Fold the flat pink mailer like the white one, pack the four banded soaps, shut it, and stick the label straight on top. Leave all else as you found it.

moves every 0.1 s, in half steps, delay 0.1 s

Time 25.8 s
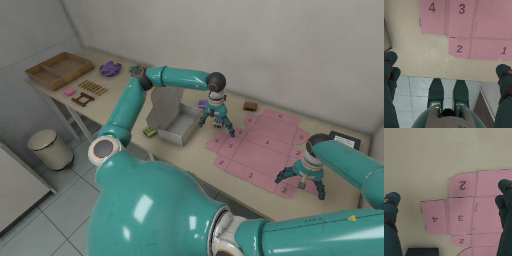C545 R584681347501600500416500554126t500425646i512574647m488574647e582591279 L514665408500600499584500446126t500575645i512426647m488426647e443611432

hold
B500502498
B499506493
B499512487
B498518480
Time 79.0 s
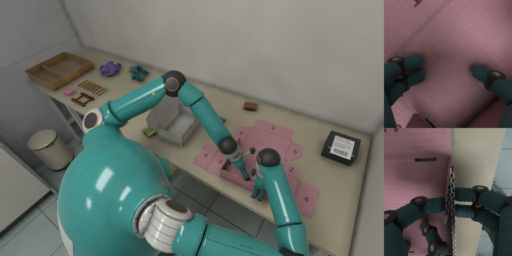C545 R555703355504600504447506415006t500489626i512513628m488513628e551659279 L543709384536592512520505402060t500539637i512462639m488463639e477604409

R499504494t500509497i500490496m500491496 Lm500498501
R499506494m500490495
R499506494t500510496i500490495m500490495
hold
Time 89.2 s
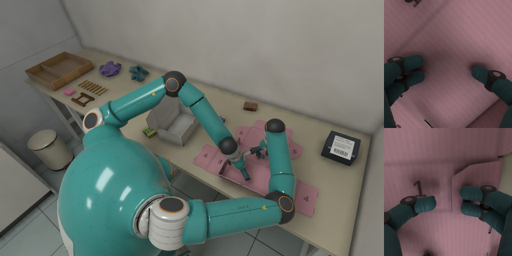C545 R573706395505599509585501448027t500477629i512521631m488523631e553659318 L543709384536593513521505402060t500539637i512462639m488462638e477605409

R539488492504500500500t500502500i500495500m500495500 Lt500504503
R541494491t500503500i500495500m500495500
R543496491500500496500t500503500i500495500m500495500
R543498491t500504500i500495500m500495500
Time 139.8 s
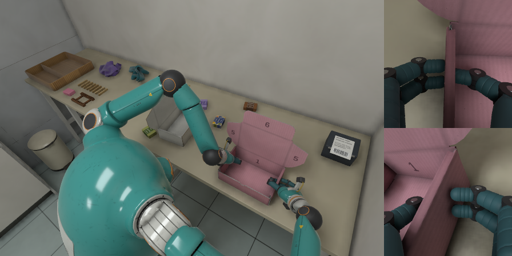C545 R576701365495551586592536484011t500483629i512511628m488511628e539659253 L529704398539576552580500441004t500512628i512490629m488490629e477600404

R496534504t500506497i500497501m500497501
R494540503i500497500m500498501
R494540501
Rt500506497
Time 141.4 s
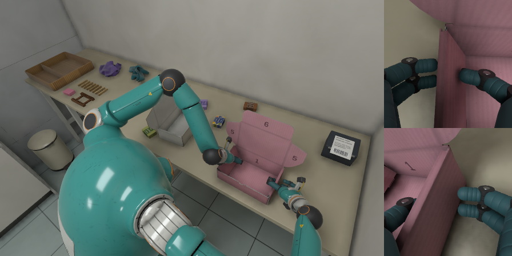C545 R576702365495552585591538483032t500472630i512521629m488521629e539658253 L530702398539576552580499441030t500525629i512478630m488478630e476600404

Rt500502500i500503501m500503501 Lt500507500
Rt500502500m500502501 Lt500503500
Lt500501501
Ri500501500 Lt500498501
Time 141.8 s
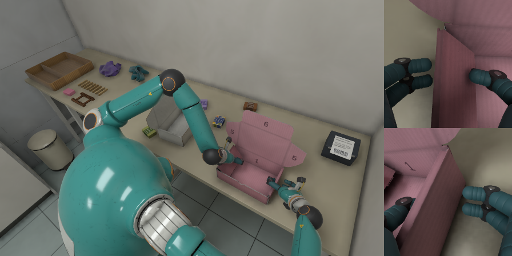C545 R576702365495552585591538483036t500472630i512525630m488525630e539659253 L530703398539576552580499441044t500534629i512473630m488474630e476600404

Rt500501500 Lt500497500
L498504500t500496500
Lt500495500
Lt500495500
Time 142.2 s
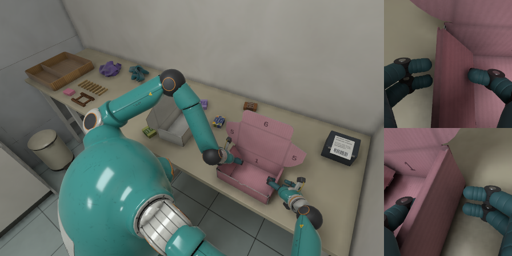C545 R576702365495552585591538483036t500472630i512526631m488525631e539659253 L529703398539576552580499441042t500532630i512473630m488474630e476600404

Rt500502499 Lt500495499
Lt500495499
hold
hold
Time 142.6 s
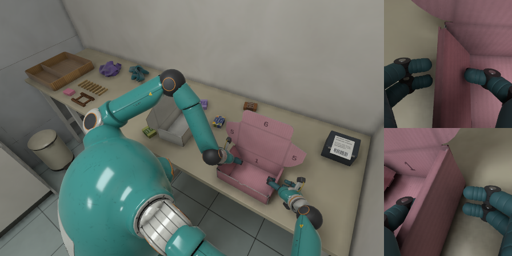C545 R576702365495552585591538483036t500473630i512526630m488525631e539659253 L529703398539576552580499441037t500528630i512473630m488474630e476600404

hold
hold
L500500502499510488500t500500499
L498498502499520476500t500498499i500502500m500502500
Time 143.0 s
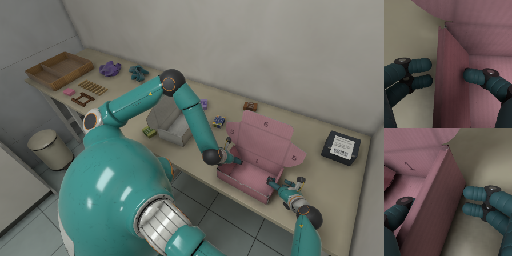C545 R576702365495552585591538483036t500473630i512526630m488525631e539658253 L529703398540576552580498440036t500527630i512473630m488474630e476600404

L496496502499524472500t500495498i500504499m500504499
L496498502497524472500t500492497i500506498m500507498
R500502500 L498498504497524472500m500505498
L498498504499524472500t500502501i500499501m500498501
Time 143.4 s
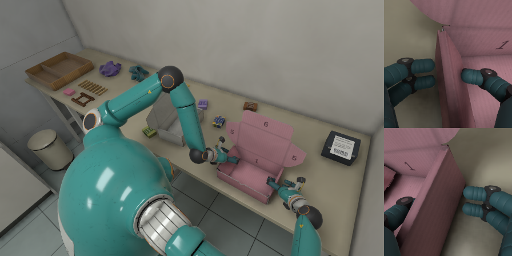C545 R576702365495552585591538483036t500473630i512526630m488525631e539659253 L529702398564565541566481427028t500523628i512478629m488478629e475598406

L498498504499524472500
L498500504497522473500t500504502i500497502
L498506502498518480500t500502501
L498512500500512486500
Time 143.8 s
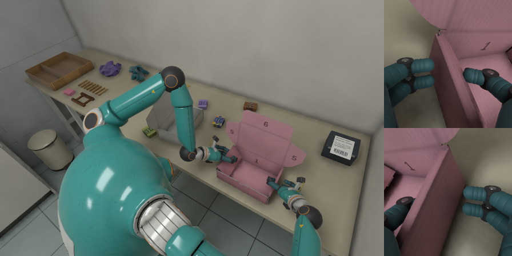C545 R576702365495553585591538483036t500473630i512526630m488525631e539658253 L529701399581551528548468418034t500527630i512476630m488476630e476602413

L500516498e508520501
L500520498500502498500t500499499e509518493
L504518496t500498499
L504522496
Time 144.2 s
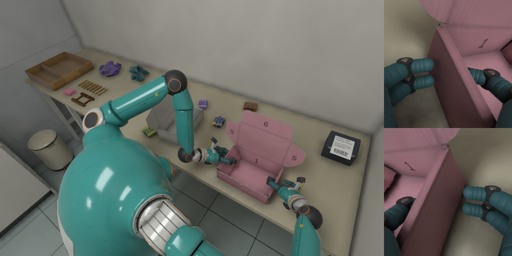C545 R576702365495552585591538483036t500473629i512526630m488525631e539658253 L530703398585547524543465417035t500528630i512476631m488475630e477607414

L506524497t500497499
L506526497
Lt500497499
L502524500
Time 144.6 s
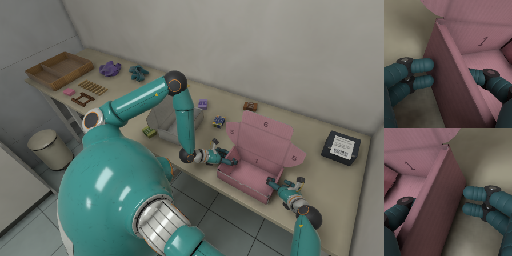C545 R576702364495553585591538483035t500473629i512526630m488525631e539659253 L531705397584549523543464417035t500527629i512476631m488475630e477608414

Lt500497500m500501500
R502500500 Lt500497500
L502518502t500499500i500504500m500501500
L497502506i500505500m500501500
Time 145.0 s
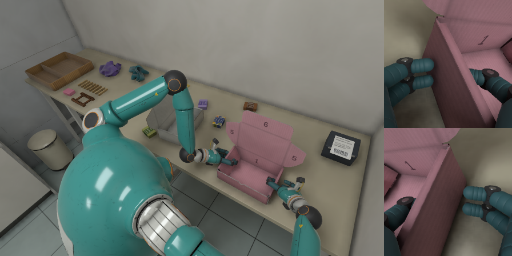C545 R575702364494553585591538483035t500474629i512526630m488525631e539659253 L531705397584550522543463418034t500526629i512476631m488474631e477607415

L495486508i500501500
R502500500500500498500t500500499 L497484506t500494498i500503498m500504498
Rt500500499 Lt500489495i500506496m500508496
Rt500501500 Lt500485493i500509495m500511495
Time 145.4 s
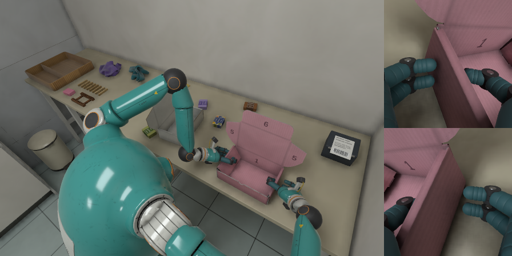C545 R576702364495553585591537482036t500473629i512526630m488525631e539658253 L530703398584549523543465417029t500525629i512479630m488477630e476606415

Rt500501500 Lt500489495m500508497
Lt500494499i500506499m500505500
Lm500505500
Lt500496499i500505500m500506499
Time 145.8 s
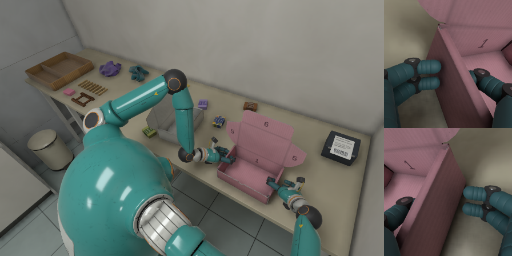C545 R576702364495553585591537482036t500473629i512526630m488525631e539658253 L530702398584548525544466417015t500516627i512484627m488483628e477606414

Lt500495498i500506499m500507498
Lt500494498i500506499m500507498
Lt500494498i500506499m500507498
Lt500493497i500507498
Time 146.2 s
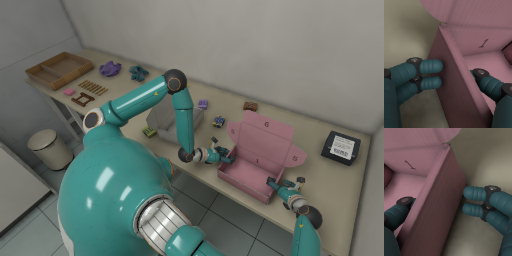C545 R576702364495553585591537483036t500473629i512526630m488525631e539658253 L530702398584548525544466416013t500515628i512486629m488485629e477606414

Lm500508497
Rt500500501 Lt500492497
hold
hold
hold
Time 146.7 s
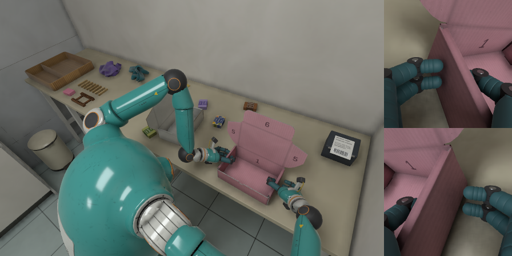C545 R576702364495553585591537483036t500473630i512526630m488525631e539658253 L530702398584548525544466416012t500515629i512486630m488485629e477606414

L500498500
L500496500
Rt500500499 Le501498492
Lt500491494i500508496m500510495
Lt500490493i500509496
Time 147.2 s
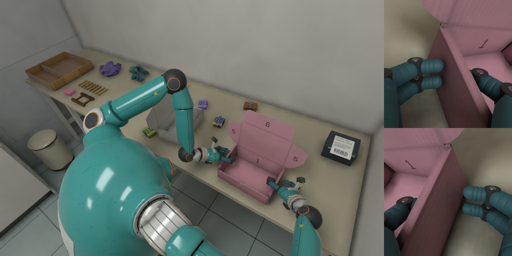C545 R576702364495553585591537483036t500473630i512526630m488525631e539658253 L530702398584548525543466416012t500515629i512486630m488485629e477605414

Lt500493496i500507498m500508496
L500504500
L500510500i500506498
L500512500t500494496i500505498m500507497
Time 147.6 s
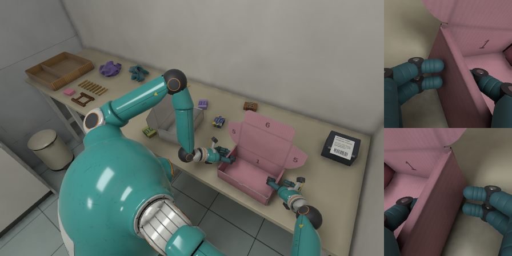C545 R576702365495553585591537483036t500473629i512526630m488525631e539658253 L530702398584548525543466416011t500515629i512487630m488486629e477605413

L500518500t500495497i500503499m500505498
L500522500
L498526498i500503499m500503500
L498532498m500502501
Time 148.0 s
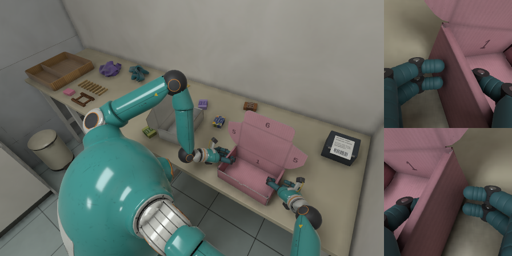C545 R575702364495553585591537483036t500473629i512526630m488525631e539658253 L530703398585547525543466417012t500516629i512488629m488487628e477607414

L498536500t500495497
Rt500500501 L498536500i500502500
hold
L500534500
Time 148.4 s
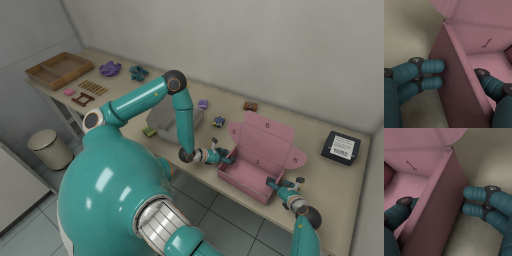C545 R575702364495553585591537483036t500473630i512526630m488525631e539659253 L530704398584549524544464418013t500516629i512488629m488486629e477607415

hold
Rt500501500 Lt500495498
hold
hold
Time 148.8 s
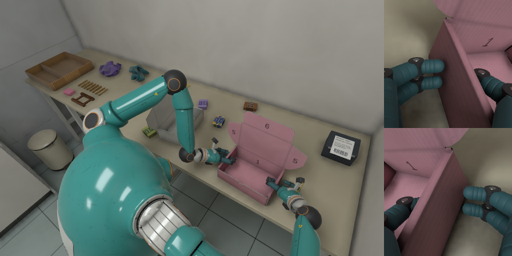C545 R575702364495553585591537483036t500473630i512526630m488525631e539659253 L530704398584550523544464418013t500516629i512487629m488486629e477607415

Rt500501499 L498528502
L498518502506502497500t500498499i500501500m500501500
Rt500500499 L498508502504500498500t500501500i500499500m500499500
L500498502t500502500i500498500m500498500e503500488
L500488502502500496500t500503500i500497500m500497500e499492490
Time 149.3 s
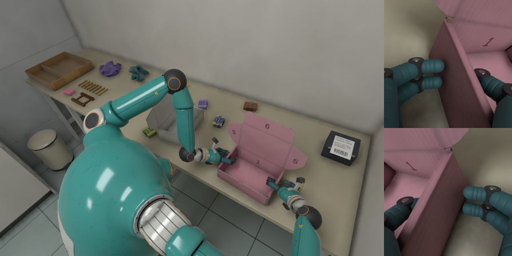C545 R576702364495553585591537482035t500473629i512526630m488525631e539658253 L530704398583551523545463418014t500517629i512487629m488485629e477607416

L500488500t500504500i500496500m500496500
Lt500508500i500490501m500491501
Lt500508500i500490501
Rt500500501 Lt500505500i500492501m500494501
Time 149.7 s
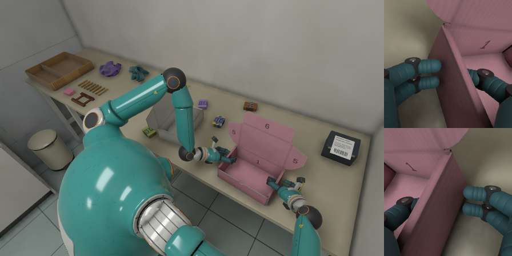C545 R576702364495553585591537483036t500473629i512526630m488525631e539658253 L530702398584550523544463418023t500522629i512482629m488481629e476605415

hold
Lm500498500
Lm500499500
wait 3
Rt500499500 L500504500
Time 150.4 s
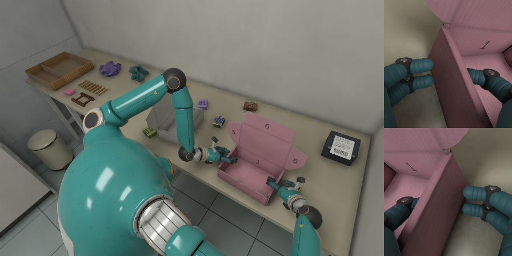C545 R576702364495553585591537483036t500473630i512526630m488525631e539658253 L530702398584549523544463418035t500527629i512475630m488474630e476605415

L500504502
hold
Rt500500499
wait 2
R494494501507506495500i500495500m500495500
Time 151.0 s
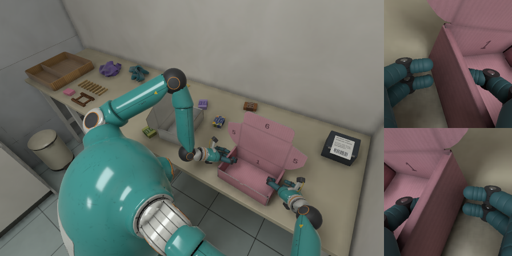C545 R576702364495553585591537483036t500472629i512526630m488525631e539658253 L530703398584549523544463418035t500527629i512475630m488474630e476605415

R490486503513510491500
R492490499511508493500i500495500m500495500
Ri500495500m500495500
Ri500495500m500495500
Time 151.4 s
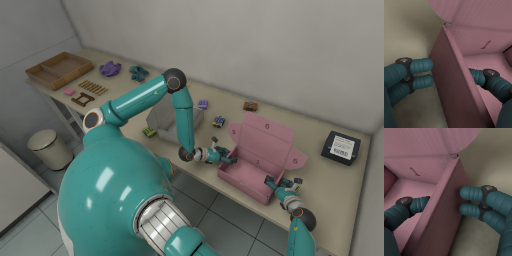C545 R574700365501547588592534480032t500473629i512522630m488521631e536658250 L530703398584549523544463418035t500527629i512475630m488474630e476606415

Ri500495500m500495500
Ri500495500m500495500
Ri500495500m500495500
Ri500495500m500495500
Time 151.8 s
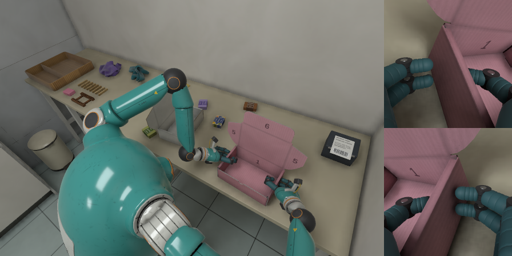C545 R575700365502547588592534480026t500473629i512516630m488516631e536658250 L530703398584549523544463418035t500527629i512475630m488474630e476606415

Ri500495500m500495500
Ri500495500m500495500
Ri500495500m500495500
Ri500495500m500495500
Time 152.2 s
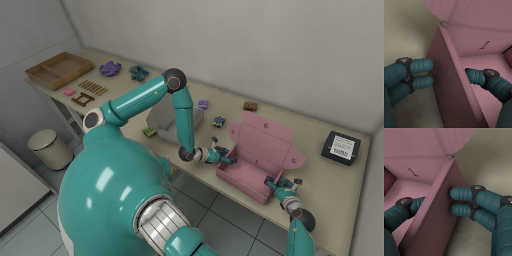C545 R575700365502547588592534480021t500473629i512510631m488510631e536658250 L530703398584549523544463418035t500527629i512475630m488474630e476606415

Rt500506501i500499500m500499500
Rt500510499i500498499m500497498
Rt500515495i500494496m500493495
Rt500516493i500490494m500488493
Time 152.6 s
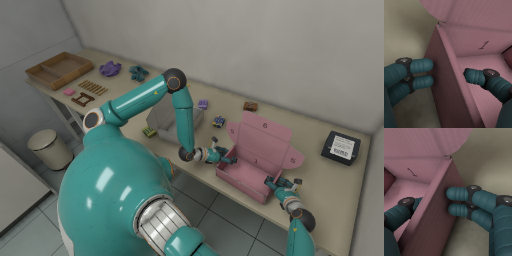C545 R575700365502547588592534480014t500476630i512507631m488508631e536658250 L530703398584549523544463418035t500527629i512475630m488474630e476606415

R500508500t500512494i500492495m500489493
R500514502t500510496i500492496m500490495
R500520502t500509496i500494497m500491496
R498524500t500509497i500495498m500492497
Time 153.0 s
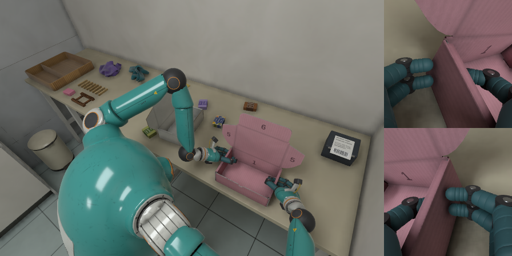C545 R575700365502547588592533480011t500479629i512505629m488508630e536659250 L530703398584549523544463418035t500527629i512475630m488474630e476606415

R498530500t500509497i500496499m500494498
R498532500t500509496i500498500
R496534500t500509496i500498500
R496536500
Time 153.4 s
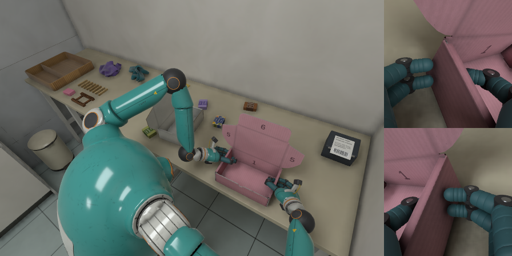C545 R575702365502547588592533480010t500478630i512504628m488506629e536660251 L530703398584549523544463418035t500527629i512475630m488474630e476606415

R496536500
hold
hold
hold
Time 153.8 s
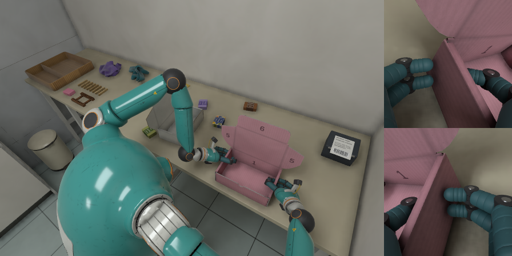C545 R575702365502548588592534479010t500478630i512504628m488506629e537659251 L530703398584549523544463418035t500527629i512475630m488474630e476606415

Rt500509497
hold
R496530502t500507497i500499500m500497499
R498522502t500502499m500499500
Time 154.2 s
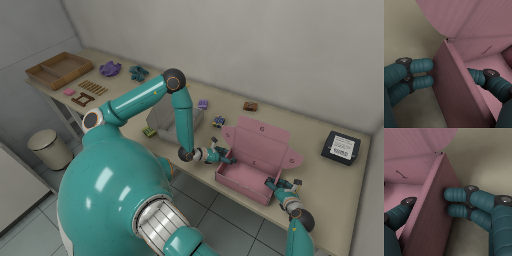C545 R575703365502549587591534478010t500478630i512504629m488506629e537659251 L530703398584549523544463418035t500527629i512475630m488474630e476606415

R498512500502498498500t500499500i500501500m500501500
R500500500t500498500i500502500m500502500
R500492502504500498500t500497500i500504500m500504500
R502492500t500496500i500505500m500505500
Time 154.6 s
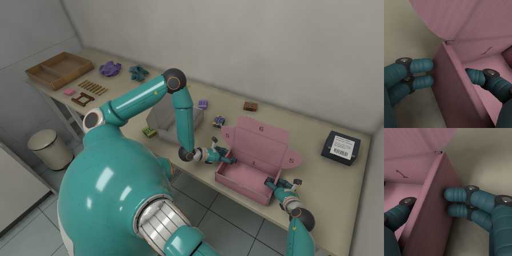C545 R575703365502550587591534478013t500476631i512504629m488507630e537658251 L530703398584549523544463418035t500527629i512475630m488474630e476606415

Rt500491499i500518501m500516500
R500500500t500494500m500516501
Rt500499500i500515501
Rt500504500i500508501
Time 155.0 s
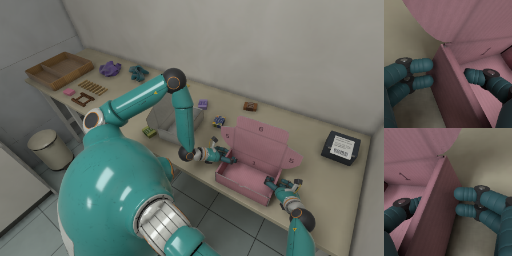C545 R575701365502548588591534479033t500468630i512518629m488520630e537658250 L530703398584549523544463418035t500527629i512475630m488474630e476605415

hold
hold
Rm500501500
R500498500 L500502500500498502500t500495500i500504500m500504500
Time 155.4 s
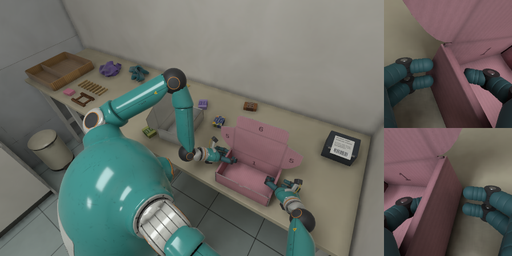C545 R575701365502548588592534479036t500472630i512526630m488525630e537658250 L530703398584549523544463418035t500527629i512475630m488474630e476605415

R498484500494502499500 L496500496501490510500i500505500m500505500
R494472497486506496500 L495498491502482520500t500495500
R491472495481508494500 L491498489503478527500i500505500m500505500
R489478493477510493500 L491500489503476527500i500499500m500505500
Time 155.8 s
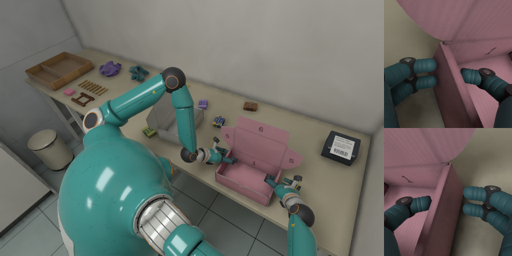C545 R574697364506554584591531474037t500472630i512526630m488526630e538651250 L529703397576557531555470422026t500522629i512479630m488479630e476603412

R489480493475512491500 L491498489503476525500t500498500i500499500m500505500
R489480493475512491500 L493498489503476527500t500497500i500498500m500505500e498480464
R491480493475512493500 L491500489501476526500t500496500m500505500e500488468
R493480491475514493500 L491498489501476526500t500496500m500505500e501494476
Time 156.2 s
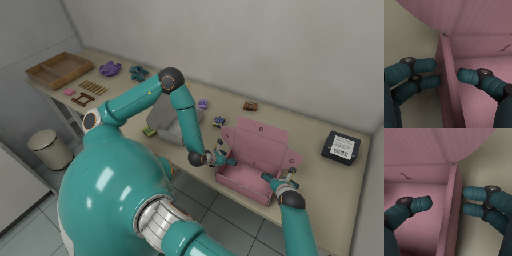C545 R572693362516568572590520461037t500472630i512526630m488526630e540634252 L527702395557569545573484433021t500519629i512479630m488484630e476598404

R493480491475514491500 L491500491501476526500t500496500m500499500e504504480
R495478491475512491500 L493498493502478522500t500497500
R497476488472512495500 L495502493502486514500t500497500
R500470484472510499500 L498500500501496506500t500497500
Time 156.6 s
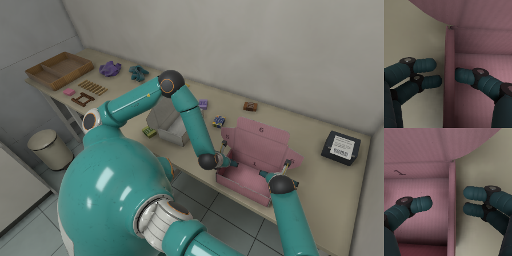C545 R571689360526579555586506450037t500472630i512526630m488526630e542631254 L524702393536576554584499446016t500515629i512478630m488485631e476598400

R504466478471506505500 L499500506t500497500
R511462473473502511500 L498500514t500497500
R516460470472500515500 L497502524500502500500t500497500
R515462472474500513500 L496502532500504500500
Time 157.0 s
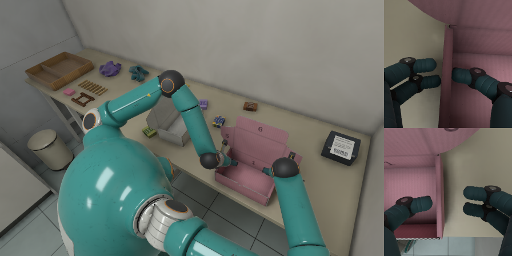C545 R572681354524590537584500446037t500472630i512526630m488526630e544630259 L524702395535577554584500446013t500512630i512478630m488484631e476599400

R508476483485500508500 L494502540500506500500t500498500
L495500544500506500500t500501499i500501499m500501499
R500500498 L493500542500506500500t500498497i500504498m500504498
L496500534t500495496i500507498m500507497
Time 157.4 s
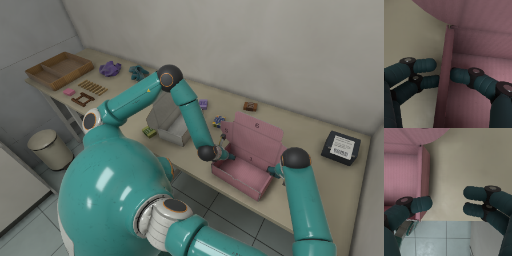C545 R573676351518594529584500446037t500472630i512526630m488526630e546629261 L523702404537577553582500443012t500511629i512479630m488484630e475597406

L497500526500502500500t500493496i500507498m500507497
L498500516500502500500m500507497
L499500508500502500500t500494497i500503499m500507497
Li500503499m500507497
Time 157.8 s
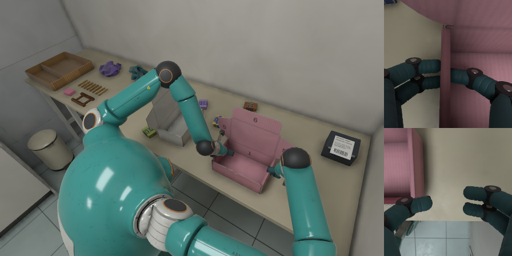C545 R573676350519594529584500446037t500472630i512526630m488526630e546629261 L523702409538577552581500441006t500508628i512485628m488487629e473596411

Lt500494496
Lm500508497
Li500504499
Lt500493496
R500498500
L500498498
hold
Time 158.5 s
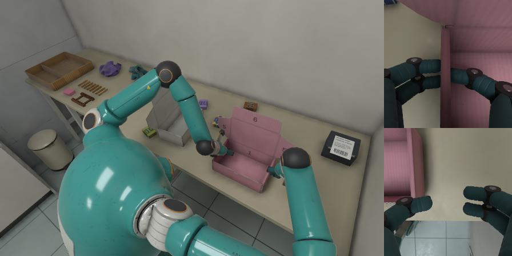C545 R573676350519594529584500446037t500472630i512526630m488526630e546629261 L523703409538577552580500441005t500508628i512486629m488487630e473596411

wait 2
R500500502 Lt500496498i500502499m500504499
Lt500501500i500501500m500501500
Lt500502500i500499500m500499500
Lt500503500i500497500m500497500
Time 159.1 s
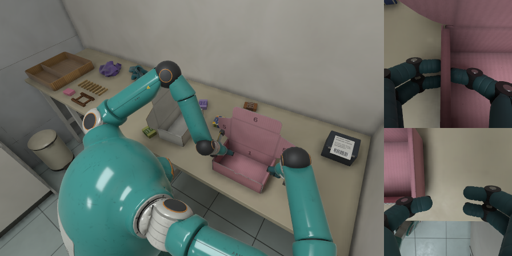C545 R573676351519594529584500446037t500472630i512526630m488526630e546629262 L523702409538577552580500441006t500509629i512485629m488487630e473596411

Lt500503500i500496500m500496500
Lt500511501i500491500m500492500
Lt500515501i500489501m500490500
Li500493501
